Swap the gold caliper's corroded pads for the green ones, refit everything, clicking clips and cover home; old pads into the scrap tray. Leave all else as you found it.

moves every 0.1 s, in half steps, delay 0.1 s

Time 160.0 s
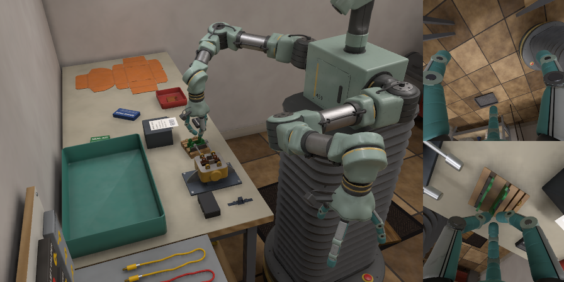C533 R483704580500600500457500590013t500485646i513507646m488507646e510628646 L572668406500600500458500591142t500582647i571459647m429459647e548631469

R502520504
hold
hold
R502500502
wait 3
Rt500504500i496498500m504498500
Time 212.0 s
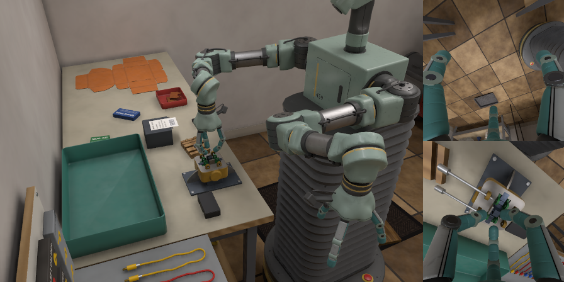C533 R493689530501600498533498406026t500479647i518510647m482511647e498638605 L572668406500600500458500591142t500582647i571459647m429459647e548631470

hold
R500500516500476500500t500504500i496498500m504498500
R498500530500448502500t500505500i495498500m504497500
R496500548500412502500t500505500i495497500m504497500
R495500560500386502500t500504498i494497497m505497497
R494500568500370502500t500514493i483490490m517490490
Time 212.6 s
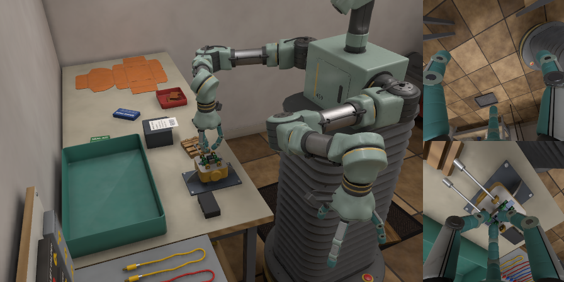C533 R493689536501600499566498425015t500485646i513508646m486508646e498635610 L572668406500600500458500591142t500582647i571459647m429459647e548631470

R493500572500362502500t500504499i495497498m505497498
R495500572500360502500t500508496i489494494m511494494
R496500570500360502500t500508496i489494493m511494493
R496502570500364502500t500495503i506504504m494504504
R494504568500370502500
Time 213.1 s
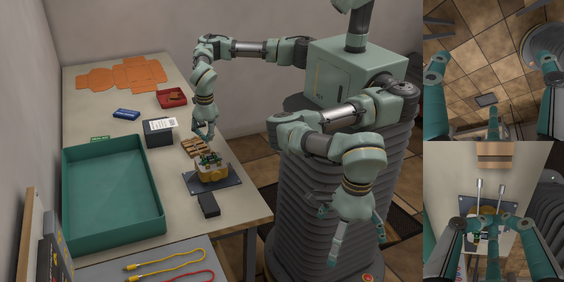C533 R491689550500600500599500512000t500491644i506503643m493503643e500628623 L572668406500600500458500591142t500582647i571459647m429459647e548631469

R495504562500384502500
R496506552500400500500
R499510540500426500500
R499512528500448500500
R500510518500472500500
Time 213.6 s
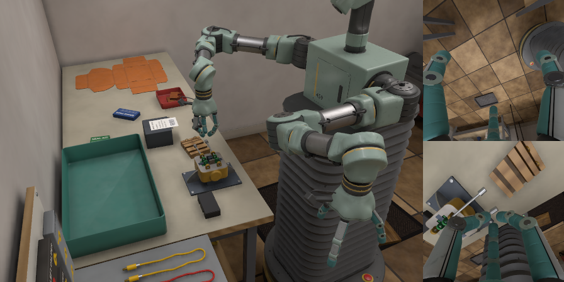C533 R490690559500600500571500570012t500486647i512507647m487507647e503625632 L572668406500600500458500591142t500582647i571459647m429459647e548631469

hold
hold
R502502504
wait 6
R496512516t500505500i495497500m505497500
R492522529
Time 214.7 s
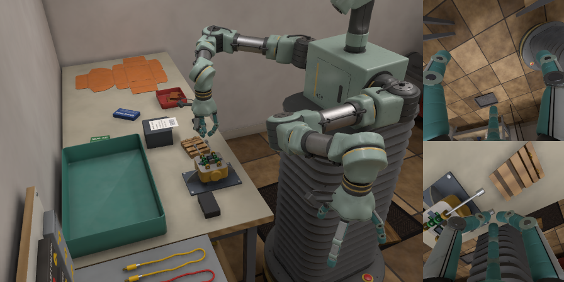C533 R490691560500600500567500574012t500486647i512507647m487507647e504625633 L572668406500600500458500591142t500582647i571459647m429459647e548631469

R490534535t500506500i495497500m505497500
R492538529t500505500i495497500m505497500
R496538518t500505500i496497500m505497500
R499532508t500511494i486492491m514492491
R502522496t500507496i491494494m509495494
